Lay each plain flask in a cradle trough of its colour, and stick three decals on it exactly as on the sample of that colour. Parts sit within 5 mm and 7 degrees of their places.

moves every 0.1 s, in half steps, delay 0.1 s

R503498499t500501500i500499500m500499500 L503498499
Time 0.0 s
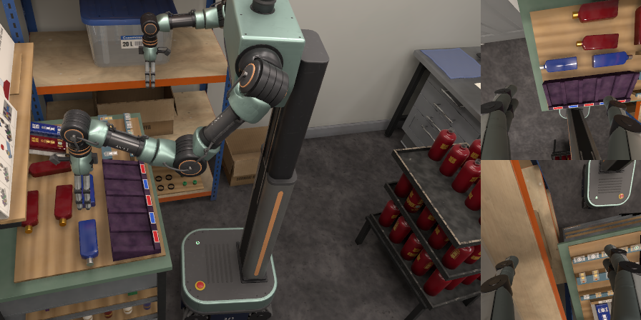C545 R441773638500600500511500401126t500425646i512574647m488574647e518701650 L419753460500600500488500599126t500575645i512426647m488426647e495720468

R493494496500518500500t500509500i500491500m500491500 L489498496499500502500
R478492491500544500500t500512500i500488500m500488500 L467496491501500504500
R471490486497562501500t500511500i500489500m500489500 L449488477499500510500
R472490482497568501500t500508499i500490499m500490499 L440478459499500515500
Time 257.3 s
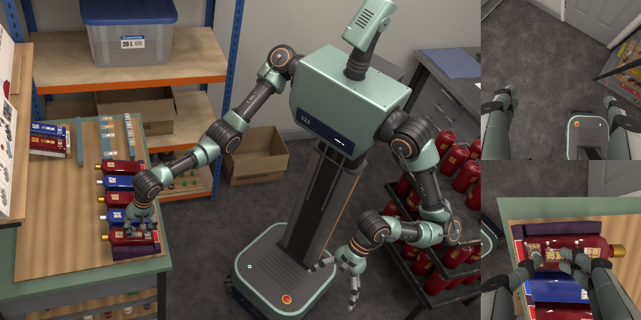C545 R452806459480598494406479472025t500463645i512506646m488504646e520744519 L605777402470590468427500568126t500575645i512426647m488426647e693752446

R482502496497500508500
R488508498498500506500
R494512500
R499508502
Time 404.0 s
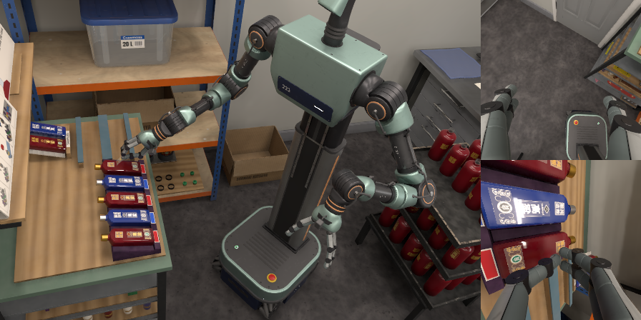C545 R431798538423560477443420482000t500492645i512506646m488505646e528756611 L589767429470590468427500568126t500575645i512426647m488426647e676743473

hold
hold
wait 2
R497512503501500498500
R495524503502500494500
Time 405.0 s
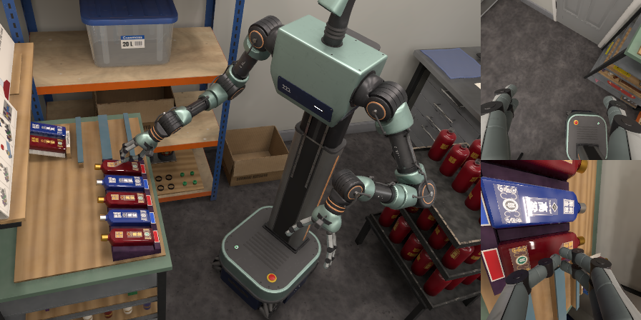C545 R430803538431569479434428480000t500492645i512506646m488505646e524755609 L589767429470590468427500568126t500575645i512426647m488426647e676743473

R504506501509500465500
R502506501511500466500
R498506499511500466500
R497508501509500465500
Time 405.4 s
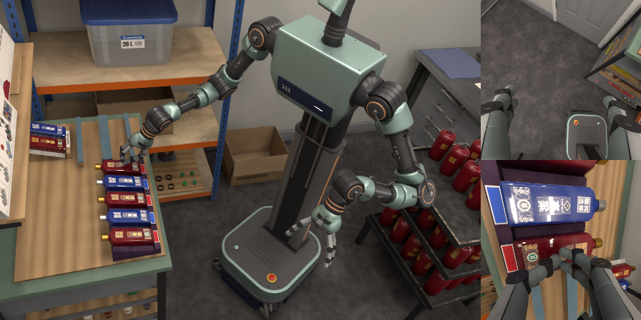C545 R431805539450586485418448475000t500492645i512506646m488505646e516753604 L589767429470590468427500568126t500575645i512426647m488426647e676743473

R497508501509500465500
R496510501509500465500
R494512498509500465500
R496510499509500467500
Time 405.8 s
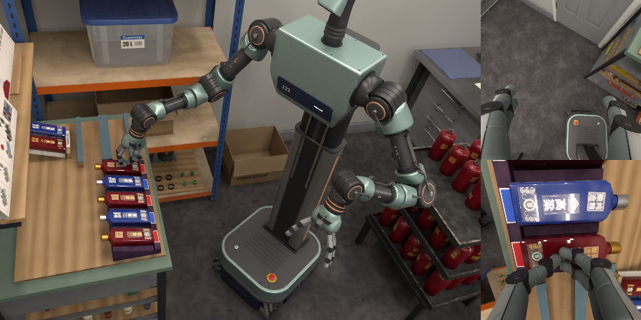C545 R430808538473596492408472472000t500492645i512506646m488505646e507750595 L589767429470590468427500568126t500575645i512426647m488426647e676743473

R500508500507500479500
hold
hold
hold
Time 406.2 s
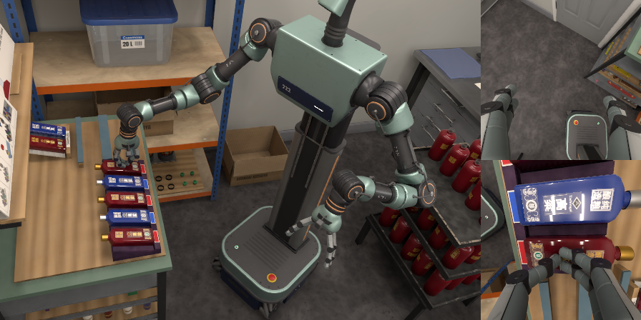C545 R430808538488599496405488471000t500492644i512505646m488505646e501746587 L589767429470590468427500568126t500575645i512426647m488426647e676742473

Rt500497499i500499500m500499500
Ri500499500m500499500
Rt500497499i500501500m500500501
Rt500496499m500501500
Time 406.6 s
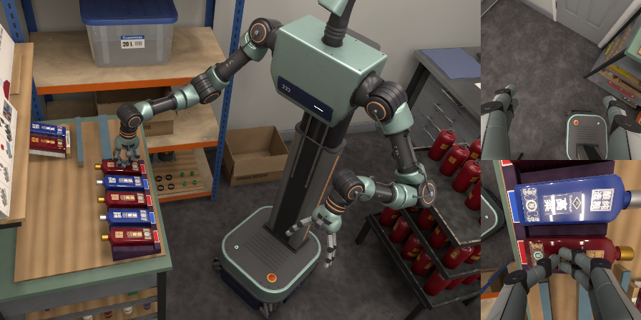C545 R430808538488599496405488471000t500489644i512505646m488504646e501746587 L589767429470590468427500568126t500575645i512426647m488426647e676743473

hold
Rt500496499i500501501
Rt500496499
hold
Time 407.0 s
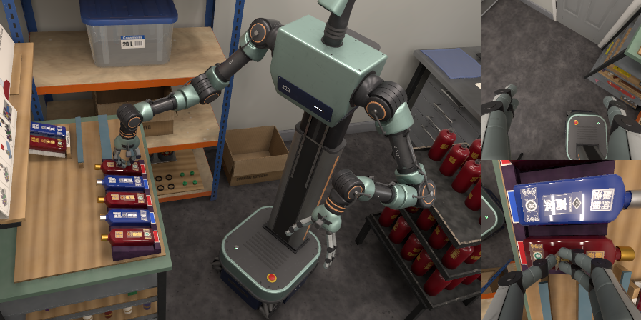C545 R430808538488599496405488471002t500485644i512505645m488504645e501746587 L589767429470590468427500568126t500575645i512426647m488426647e676743473

hold
Rt500491502
Rt500490503
Rt500490503
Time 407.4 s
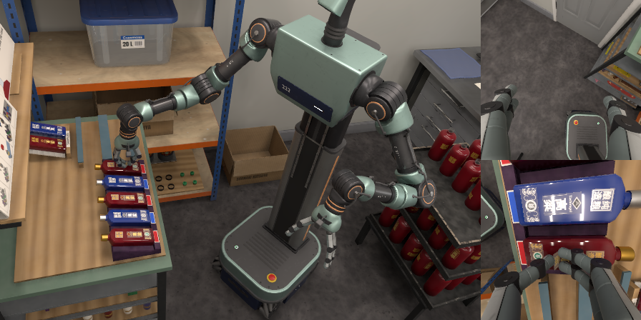C545 R430808538488599496405488471006t500481643i512504645m488504645e501746587 L589767429470590468427500568126t500575645i512426647m488426647e676743473

Rt500488501
Rt500491500i500501501
Rt500492499
Rt500496499
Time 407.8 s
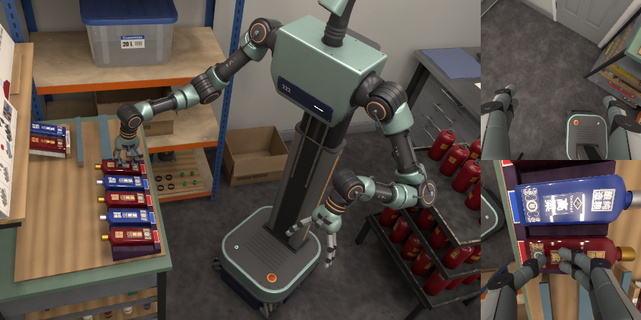C545 R430808538488599496405488471020t500468646i512504645m488504645e501746587 L589767429470590468427500568126t500575645i512426647m488426647e676743473

Rt500499499
hold
hold
R503498503498500506500
R503488503496500511500
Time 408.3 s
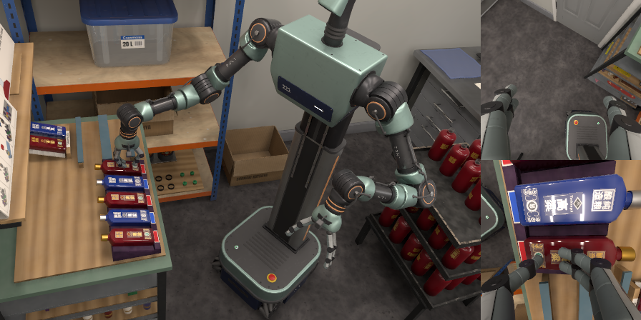C545 R430808538488599496405488471023t500465645i512504645m488504645e501746587 L589767429470590468427500568126t500575645i512426647m488426647e676743473

R491484501495500515500
R480484497494500517500t500499500
R478494495496500513500
R483502494497500509500t500499501
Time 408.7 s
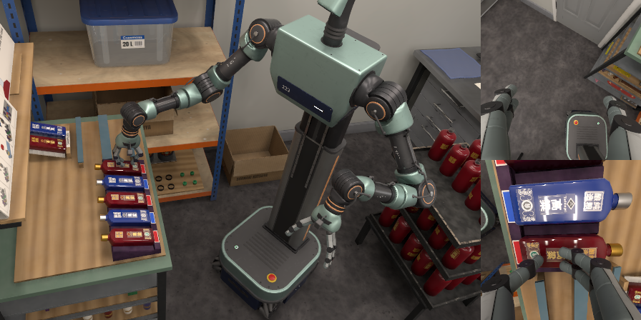C545 R428806538479598493407478472024t500464645i512505646m488505645e503748591 L589767429470590468427500568126t500575645i512426647m488426647e676742473

R489508496t500499501
R494512498
hold
hold
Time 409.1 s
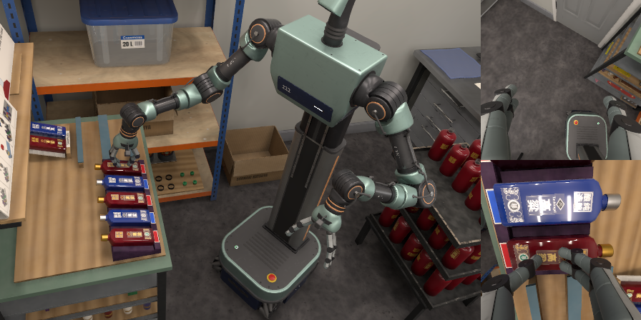C545 R425807537476597492408474472025t500463645i512504645m488505645e502747590 L589767429470590468427500568126t500575645i512426647m488426647e676742473

R501500503
R503492503
R507482504
R509472503
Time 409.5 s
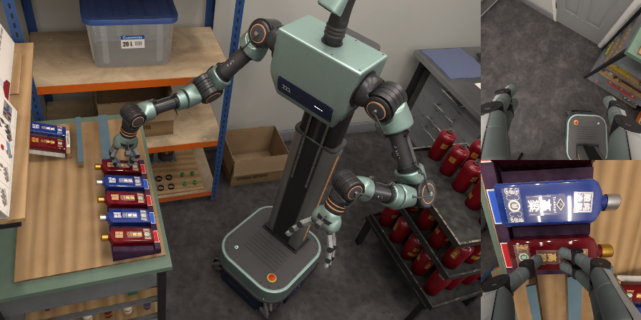C545 R425807537476597492407475472025t500463646i512505646m488505645e502748590 L589767429470590468427500568126t500575645i512426647m488426647e676743473

R511472504
R508476503
R503486503
hold
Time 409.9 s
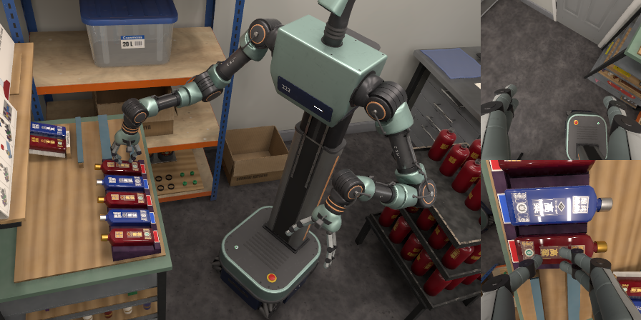C545 R427802537475597492408474472025t500463646i512505646m488505645e503747593 L589767429470590468427500568126t500575645i512426647m488426647e676742473

hold
hold
R511476504499500502500t500510500i500517501m500517501
R521452507501500504500t500502500i500528501m500525501
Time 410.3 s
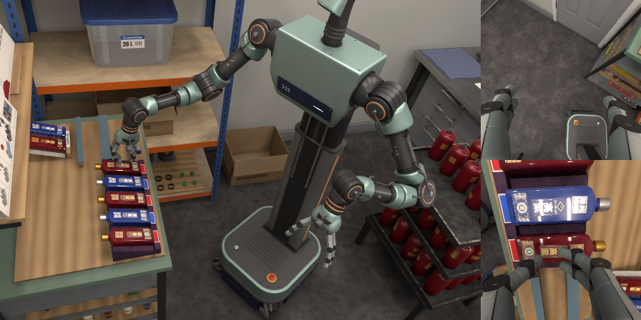C545 R427801537476597492408474472025t500463646i512505646m488505645e502747593 L589767429470590468427500568126t500575645i512426647m488426647e676742473

R532434511499500510500t500492500i500533501m500530502
R542428512495500515500t500483500i500531500m500531500
R548422514494500517500
R547422516494500517500i500511499
